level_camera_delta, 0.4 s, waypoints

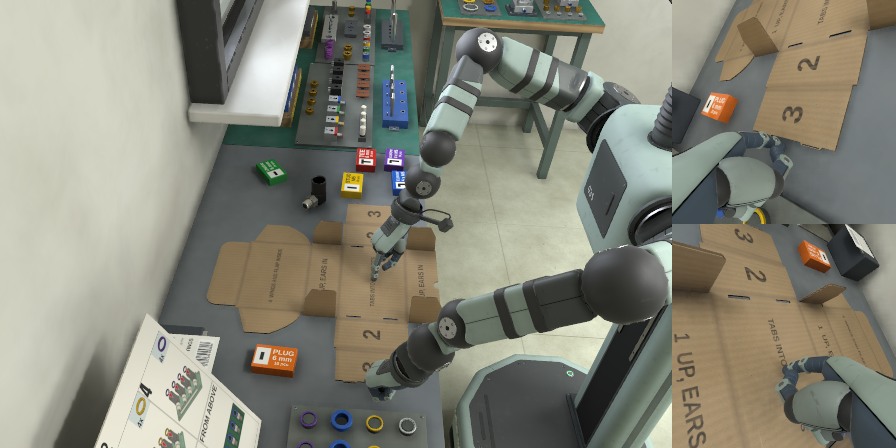R 151 912 928, 22 97 10, -88 24 -41, 0, tips 27 65 79, 24 93 102, 5 34 54, -8 32 50. L 127 915 597, 22 97 -13, 82 -26 -51, 0, tips 27 -65 79, 25 -92 102, 4 -34 54, -8 -32 50. Base. Camera 936, 2 66 76, 100 -3 0

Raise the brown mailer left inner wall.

R500512500501501498500t500500500i500500499m500500500r500500500 L500500510500500499500t500500500i499500500m500500500r500500500 B500500500
